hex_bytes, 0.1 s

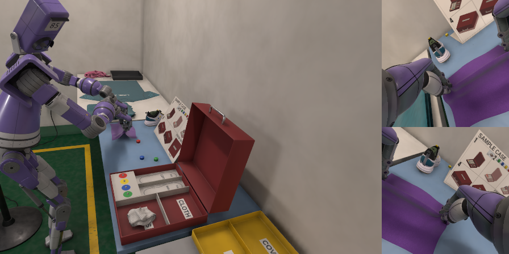R -360 745 1406, 0 100 0, 93 0 36, 0, tips 13 41 125, 23 50 126, 4 49 125, -10 43 56. L -427 745 1581, 0 100 0, -93 0 -36, 0, tips 15 -39 125, 25 -49 125, 6 -48 125, -10 -43 56. Base. Camera 806, 4 44 90, 99 -10 0

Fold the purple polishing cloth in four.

8007FC71D800800800FFF800800800800800800800800800800800800800802712800800800FFF800800800800800800800800800800800800800800800
